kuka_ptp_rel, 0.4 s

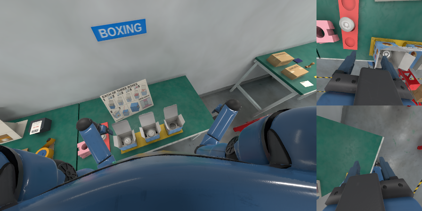R joints 43 3 110 0 -98 7, 384 -503 257, 18 -17 -97, -77 -64 -3, 60. L joints 29 -8 117 4 -110 -20, 341 344 224, 0 -8 -100, 14 -99 8, 76. Torso joints 831. Base. Camera 96 -8 991, 50 -6 -86, -12 -99 0

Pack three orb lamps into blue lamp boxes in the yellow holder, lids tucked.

R: PTP_REL {A1 0.07, A2 -0.02, A3 0.02, A4 0.04, A5 0.00, A6 -0.05}
L: PTP_REL {A1 7.07, A2 8.98, A3 -19.39, A4 -2.24, A5 11.09, A6 -5.73}
